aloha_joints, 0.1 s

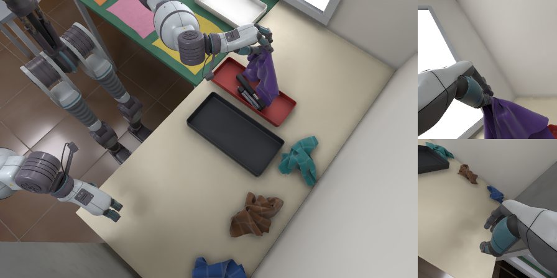R joints -2 45 -13 132 23 -73 33, 458 -272 112, -1 0 -100, 100 8 -1, 39, tips 21 28 153, 30 88 155, 6 88 155. L joints 3 27 -13 126 -57 -84 68, 548 427 259, 46 62 -64, -37 -52 -77, 0, tips 20 -48 154, 31 -64 155, 6 -62 155. Torso joints 569. Base. Camera 784 -165 1047, -21 27 -94, 78 63 0
[0.047, 0.478, -0.229, 2.202, -0.990, -1.458, 1.179, 0.00, 0.020, -0.048, 0.154, 0.031, -0.064, 0.155, 0.006, -0.062, 0.155, -0.039, 0.792, -0.219, 2.298, 0.397, -1.266, 0.575, 0.33, 0.021, 0.028, 0.153, 0.030, 0.088, 0.155, 0.006, 0.088, 0.155, 0.569, 0.000, 0.000, 0.000]

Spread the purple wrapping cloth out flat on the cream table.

[0.038, 0.495, -0.225, 2.223, -0.989, -1.437, 1.181, 0.00, 0.023, -0.070, 0.147, 0.029, -0.049, 0.150, 0.006, -0.055, 0.152, -0.039, 0.792, -0.219, 2.298, 0.397, -1.266, 0.576, 0.33, 0.022, 0.029, 0.153, 0.030, 0.088, 0.155, 0.006, 0.088, 0.154, 0.569, 0.000, 0.000, 0.000]
